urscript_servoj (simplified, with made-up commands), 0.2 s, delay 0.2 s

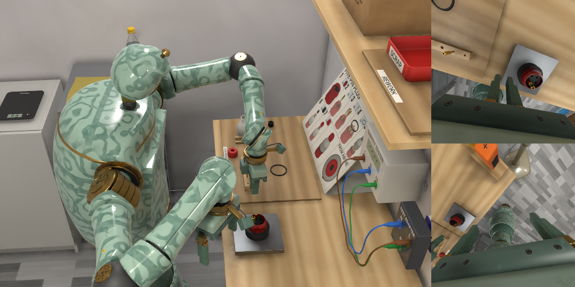R joints 135 77 -97 128 -117 138 -148, 334 -334 312, 0 0 -100, -50 -87 0, 110. L joints 107 20 -105 107 121 -91 126, 422 46 125, -1 0 -100, 23 -97 0, 14. Torso joints 305. Base. Camera 386 -1090 1216, -6 78 -63, 100 6 -2
right: servoj([2.3637, 1.3403, -1.6847, 2.2297, -2.0378, 2.4008, -2.5758])
right: rq_move(0)
left: servoj([1.8674, 0.3506, -1.8362, 1.8743, 2.1187, -1.5858, 2.1924])
left: rq_move(223)
set_torso([0.305])
set_base([0.000, 0.000, 0.0000])

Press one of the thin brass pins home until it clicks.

right: servoj([2.3614, 1.3399, -1.6842, 2.2303, -2.0356, 2.3973, -2.5725])
left: servoj([1.8550, 0.1505, -1.8487, 1.6966, 2.1370, -1.5467, 2.4105])
set_base([0.000, 0.000, -0.0003])
